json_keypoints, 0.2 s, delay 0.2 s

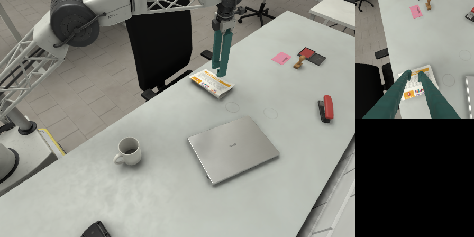R 498 1082 848, -4 22 -98, 91 -40 -12, 34. Camera 943 306 1535, -41 45 -79, 70 71 4
{"arm": {"points": [501.9, 1056.0, 965.3, 473.1, 1092.6, 851.5, 522.4, 1071.2, 845.0]}}

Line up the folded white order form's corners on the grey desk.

{"arm": {"points": [505.2, 1037.9, 966.2, 479.4, 1086.1, 856.0, 520.0, 1052.0, 844.9]}}
